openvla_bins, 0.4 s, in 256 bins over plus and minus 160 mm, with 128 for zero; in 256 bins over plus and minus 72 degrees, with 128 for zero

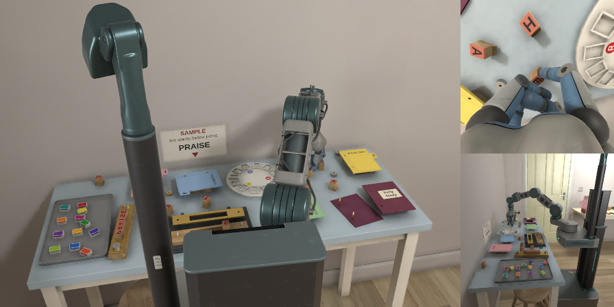R 280 54 1604, 4 86 52, -47 -44 76, 0, tips 0 22 129, 20 0 158, 0 -17 95, -20 0 158. Base. Camera 920, -4 -86 -52

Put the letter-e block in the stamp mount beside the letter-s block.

128 126 127 128 128 128 1 128 128 128 124 128 127 128 128 128 133 128 127 128 128 128
